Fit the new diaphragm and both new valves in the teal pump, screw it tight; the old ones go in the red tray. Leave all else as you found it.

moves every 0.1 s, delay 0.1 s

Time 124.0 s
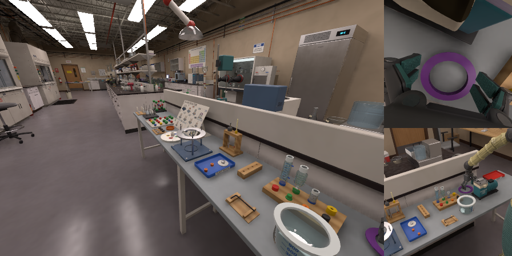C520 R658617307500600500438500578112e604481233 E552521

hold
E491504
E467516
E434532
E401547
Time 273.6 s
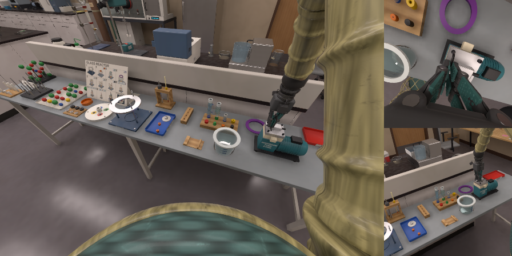C545 R608621378500600495599499487004e557476318 E500546

R518500505499445500500e545493490
R516501508501444499500e546494488
R514501511501444500500e545496488
R511501514500445500500e545499489
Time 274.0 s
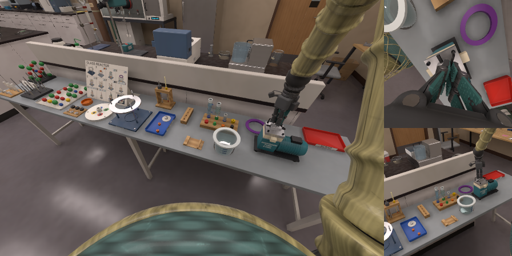C545 R615621380504600494583500556004e572474315 E500546

R508501516500445500500
R504501517501445501500
R501501518501445501500
R497501518501445501500e547508489
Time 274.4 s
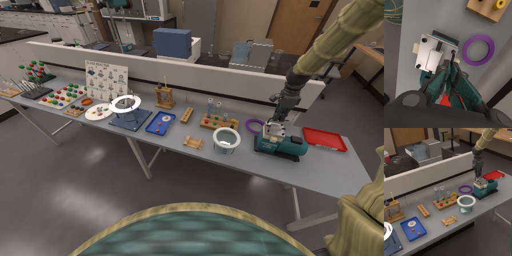C545 R619621386507600498514501599004e590474310 E500546

R493501517501445501500e550511488
R490501516501445502500
R487501514500445502500
R484501510500445501500
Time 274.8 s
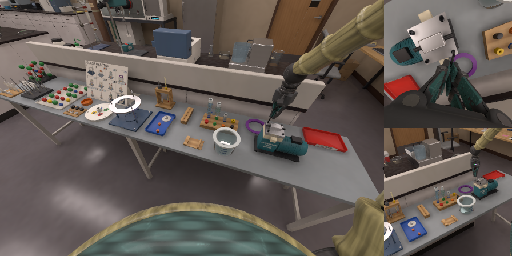C545 R617621394506600504436501577004e609479306 E500546

R482501507501445501500e545521489
R481501503501445502500e547524488
R481501500500446502500e545526489
R482501496500446501500e541527490
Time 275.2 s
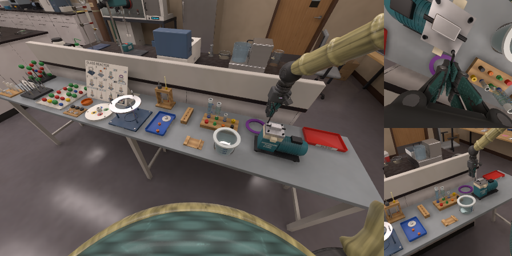C545 R610621397501600507400501505004e627487302 E500546

R482500493500445501500e539527489
R484500489500445502500e537528489
R486500486499445502500e534528489
R490501484499445501500e532528489
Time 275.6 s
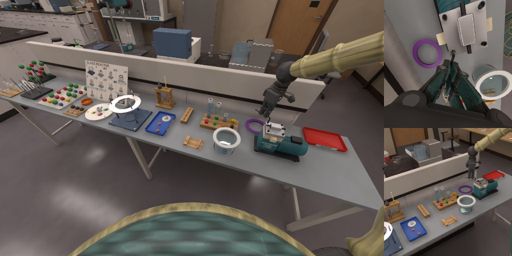C545 R603621394496600505429501430004e642497298 E500546

R493501482499445501500e530527489
R497500481499445501500e527526489
R500500481499445501500e525525488
R504500482499445501500e522524489
